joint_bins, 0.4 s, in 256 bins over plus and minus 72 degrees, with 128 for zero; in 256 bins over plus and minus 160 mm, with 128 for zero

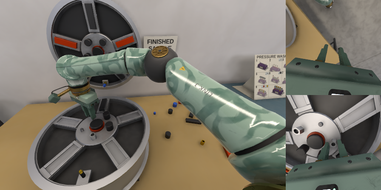R joints 119 4 -113 60 145 -97 141, 604 -33 188, 0 0 -100, 88 47 0, 27. L joints 155 85 -120 117 156 -137 101, 385 423 268, -1 0 -100, -28 96 0, 35. Torso joints 235. Base. Head -32 34. Camera 187 -46 527, 71 -44 -56, -52 -85 0

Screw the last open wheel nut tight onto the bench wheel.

135 150 132 155 124 125 116 63 128 128 128 128 128 128 128 81 128 128 128 128 128 128
